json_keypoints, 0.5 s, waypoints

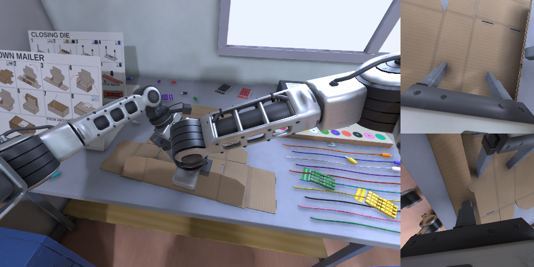R 407 37 54, 32 2 -95, 92 -24 31, 0. L 526 72 18, -11 -46 -88, -97 23 0, 90. Base. Head 2 43. Camera 121 3 473, 73 3 -68, 4 -100 0
{"right": {"points": [367.9, 33.9, 167.5, 397.6, 39.3, 51.0, 416.0, 34.5, 57.2]}, "left": {"points": [539.3, 127.2, 123.6, 472.9, 84.6, 17.9, 579.6, 59.0, 18.1]}, "base": [0.0, 0.0, 0.000], "head": [0.044, 0.751]}

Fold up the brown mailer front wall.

{"right": {"points": [371.8, 33.1, 165.6, 402.1, 37.9, 49.2, 420.4, 33.1, 55.5]}, "left": {"points": [537.9, 127.0, 111.9, 471.1, 85.1, 6.1, 578.1, 59.3, 6.0]}, "base": [0.2, -0.1, 0.000]}
